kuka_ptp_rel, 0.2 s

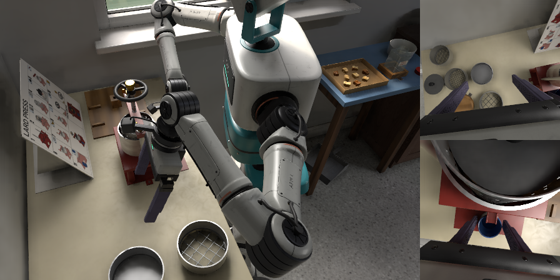R joints 86 32 -120 127 -122 66 88, 323 -109 25, 13 4 -99, 27 -96 0, 74. L joints 117 77 -90 136 -85 98 71, 369 309 312, 34 7 -94, 21 -98 0, 128. Torso joints 377. Base. Camera 284 798 997, -8 -69 -72, -100 8 4

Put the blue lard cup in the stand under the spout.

R: PTP_REL {A1 1.67, A2 -0.18, A3 -0.75, A4 1.22, A5 0.72, A6 -0.25, A7 1.00}
L: PTP_REL {A1 0.25, A2 -0.13, A3 0.19, A4 -0.21, A5 0.34, A6 0.26, A7 -0.06}
SET_torso({t1 -2.2})
